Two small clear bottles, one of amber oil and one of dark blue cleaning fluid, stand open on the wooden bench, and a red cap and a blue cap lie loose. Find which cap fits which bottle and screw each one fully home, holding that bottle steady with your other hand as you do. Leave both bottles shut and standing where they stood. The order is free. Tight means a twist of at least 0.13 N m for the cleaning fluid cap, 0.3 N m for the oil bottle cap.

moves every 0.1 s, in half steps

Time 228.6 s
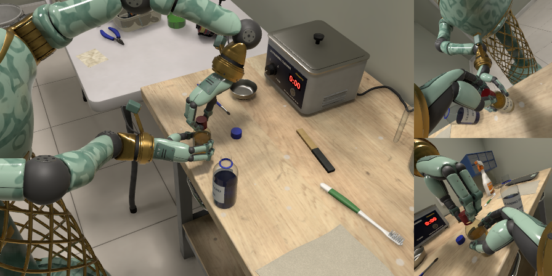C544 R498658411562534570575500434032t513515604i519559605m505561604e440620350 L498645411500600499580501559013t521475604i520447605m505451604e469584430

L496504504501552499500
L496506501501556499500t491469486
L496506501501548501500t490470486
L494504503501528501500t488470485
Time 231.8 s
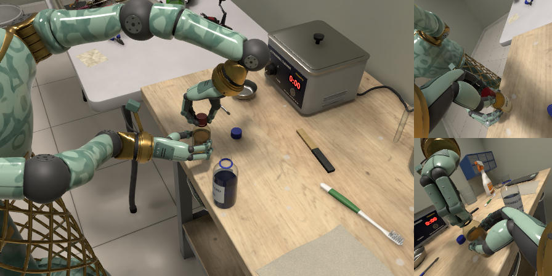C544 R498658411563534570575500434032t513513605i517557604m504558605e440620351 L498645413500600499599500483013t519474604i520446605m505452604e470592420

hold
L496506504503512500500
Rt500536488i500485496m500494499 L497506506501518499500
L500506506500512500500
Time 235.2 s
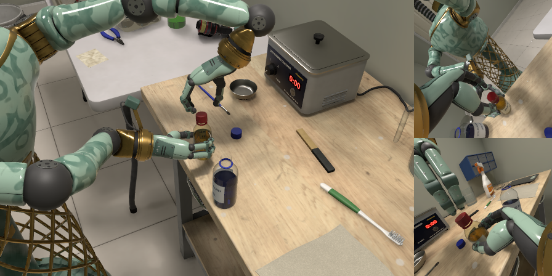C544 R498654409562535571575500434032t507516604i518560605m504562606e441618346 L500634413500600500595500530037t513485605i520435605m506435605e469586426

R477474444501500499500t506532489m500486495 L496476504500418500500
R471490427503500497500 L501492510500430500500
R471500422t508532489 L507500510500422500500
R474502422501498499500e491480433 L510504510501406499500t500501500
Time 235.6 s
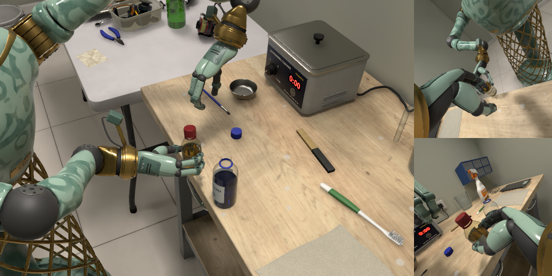C544 R492651393562533571575500434032t508516604i518560605m504562606e441614332 L501631415500600500552500585037t513485605i520435605m506435605e464577437

R480502422 L513510513501400499500
R488502419 L515516516500400500500m500499500
R505502419501500499500t507533488m499487496 L518522516500400500500
R520502423 L520524514501400499500t500501500i500499500e472472502
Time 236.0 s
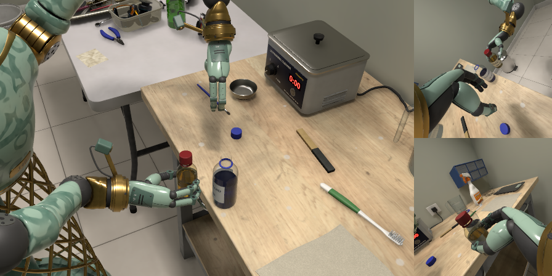C544 R492651375561532572576500435032t510516604i518560605m504562606e437610317 L506635419499600499477500597039t513486605i520435605m506435605e456568446

R534502426501500499500 L521526516501400499500e478474488
R543502433 L521526516501400499500
R553500443501500499500 L522524517501398499500
R559500454 L521524519501398499500
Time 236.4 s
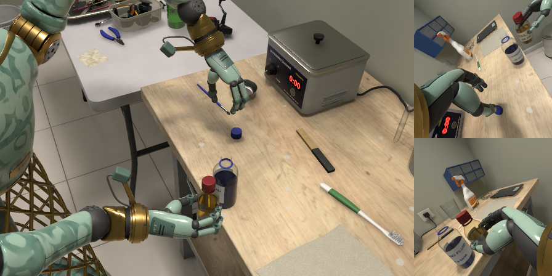C544 R503651361561530573577501436032t512516604i518560605m503561606e433608309 L511641422499600499415500552040t513487605i520434605m506435605e451563442

R565500478501500499500 L520526517501400499500
R569500505 L518526516501402499500
R563498522501500499500 L514526512503412500500
R550500529 L510524510503422500500
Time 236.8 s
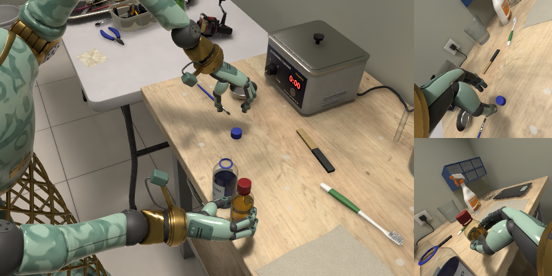C544 R518651363561530574577501436032t512516604i518560605m503561606e436611315 L515647426499600500401499483040t513487605i520434605m506435605e453563424

R538500527500500497500 L507518504500436497500e508564347
R518498516 L503506497500466497500e504540427
hold
Le507500513
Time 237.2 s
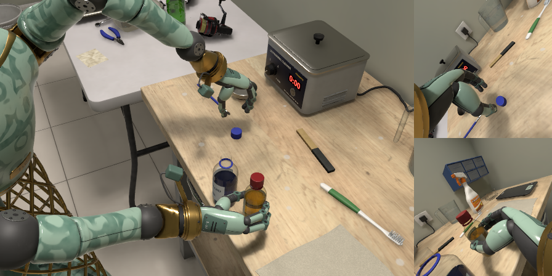C544 R522652365561529574577500436032t512516604i518560605m503561606e438613321 L516649426500600501408500462040t513487605i520434605m506435605e454570406

L494500503
Le508502511
hold
hold
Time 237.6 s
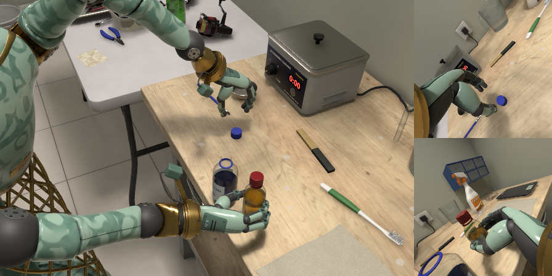C544 R522652366561529574577500436032t512516604i518560605m503561606e439613321 L516649427500600500408500462040t513487605i520434605m506435605e454568409

Le506502509
hold
Rt506533488
Le508504509
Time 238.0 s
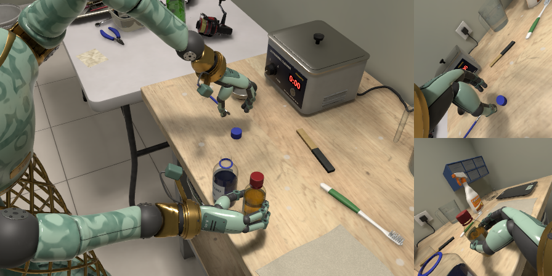C544 R522652365561529574577500436032t513516604i517560605m503561606e439613321 L516649426500600500408500462040t513487605i520434605m506435605e454568410

hold
Le507502510
hold
Le507502513
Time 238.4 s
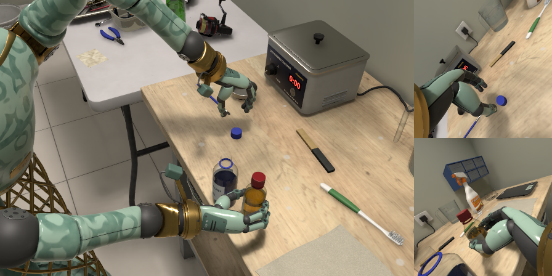C544 R522652365561529574577500436032t515516604i517560605m503560606e439613321 L516649426500600500407500462040t513487605i520434605m506435605e454567412

R499504501 L499506501500476500500
R501514504t502533488m501489496 L506516506500434500500e522538468
R503520503 L507522504501408499500i500501500e529554461
R503522500 L501520501501400499500
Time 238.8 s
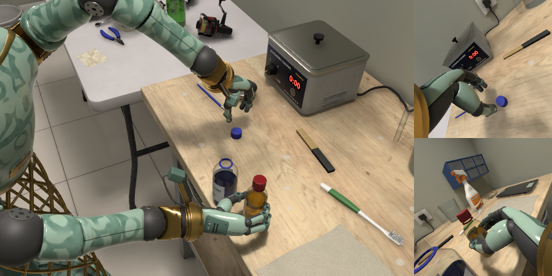C544 R523655366561529574577500436032t515516604i517560605m503560606e439616323 L518652428500600500432500427040t513487605i520434605m506435605e457573407

R499518499 L497516500500408500500t500499500m500501500
R494512500 L494514500500426500500
R494506500t500518496i500490498m500494498 L492510500501450499500
Rt501500500i500499500m500499500 L492504500500478500500
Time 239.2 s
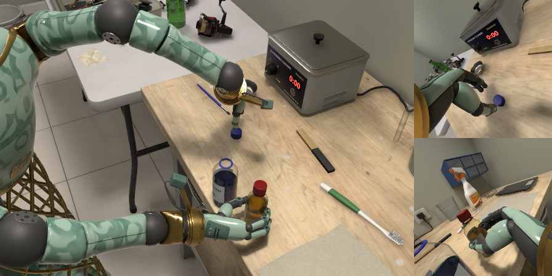C544 R523658366561529574577500436033t514515604i518560605m503561606e439619325 L518655427500600500483500401038t513486605i520435605m506435605e463584405

Rt500499500i500501500m500501500 L494500500
Rt500498500i500503500m500503500
Rt500498500i500504500m500504500
Rt500494500i500508500m500507500
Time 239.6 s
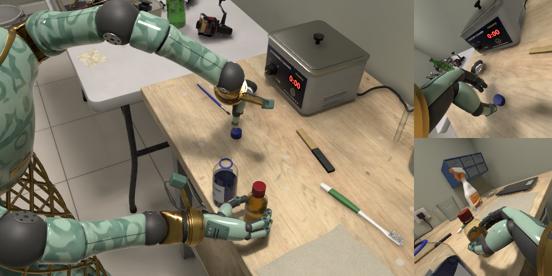C544 R523658366561529574577500436039t514512605i518563606m503564606e439619325 L518655427499600500484500401038t513486605i520435605m506435605e463584405

Rt499492500i500509500m500509500
Rt499495500i500506500m500506499
Rt499498500
Rt499501500
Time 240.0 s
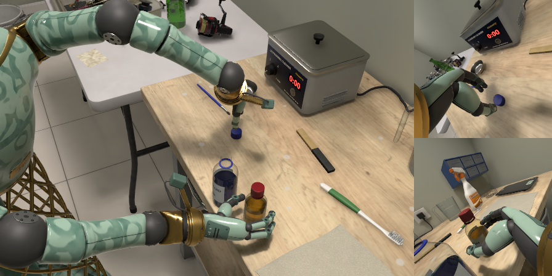C544 R523658366561529574577500436053t514506605i518571606m503571605e439619325 L518655427499600500484500401038t513486605i520435605m506435605e463584405

R492496494
R483490486
R471482473
R457476464501504501500
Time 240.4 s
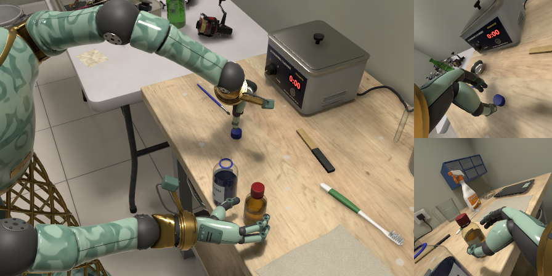C544 R519656362561529573577500436052t513507605i518571606m503572605e437616320 L518656427499600500484500401038t513486605i520435605m506435605e463584405

R445474472500512500500t500499500i500502500m500501500
R439480492500524500500
R438486510499532501500t500498500i500502500m500502500
R440488522497532503500
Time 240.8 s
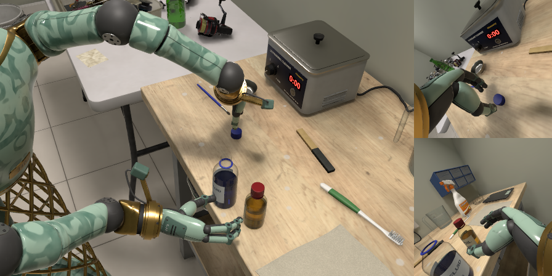C544 R508652360572530562565500424054t513506605i518573606m503573605e436610315 L517655427499600500484500401038t513486605i520435605m506435605e463584405

R449490530499532504500t500498500i500502500m500502500
R456490538499534504500
R460490545497534503500t500498500i500502500m500502500
R465490550499534501500
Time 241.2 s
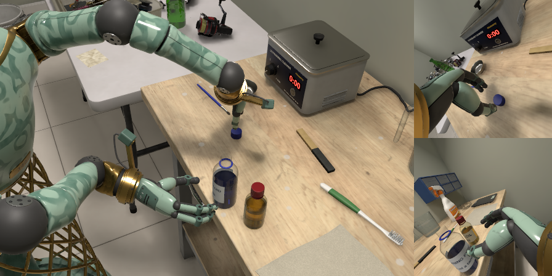C544 R498649369586533539541500409058t513504605i518575606m503575605e440611325 L518655427499600500484500401038t513486605i520435605m506435605e463584405

R470492546499530501500t500498500i500501500m500502500
R477494536499522501500
R484494521500514500500
hold
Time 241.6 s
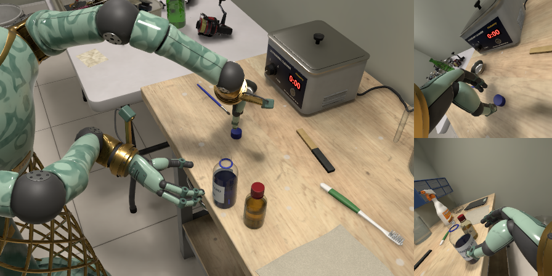C544 R494648375591534525527500404061t513503605i518576606m503576605e442615338 L518655428499600500484500401038t513486605i520435605m506435605e463584405

hold
R499500499
hold
hold
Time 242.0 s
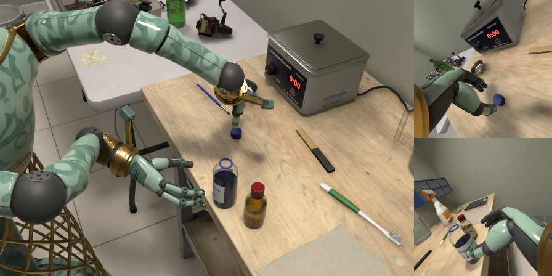C544 R494648375591534525527500404061t513503605i518576606m503576605e442615339 L518655427499600500484500401038t513486605i520435605m506435605e463585405

hold
hold
L497498500
hold
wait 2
